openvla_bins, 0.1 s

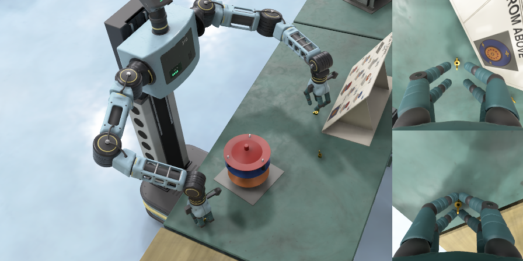R 21 321 1694, 12 66 74, 52 59 -61, 0, tips 19 -5 131, 19 9 131, -19 8 130, -19 -7 131. L 494 -111 1934, 12 66 75, 49 61 -62, 22, tips 19 19 131, 19 -19 131, -19 -19 131, -19 19 131. Base. Camera 2292, -13 -66 -74

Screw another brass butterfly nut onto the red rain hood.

128 128 128 128 128 128 1 128 128 128 128 128 128 128 128 128 128 128 128 128 128 128 128 128 128 50 128 128 128 128 128 128 128 128 128 128 128 128 128 128 128
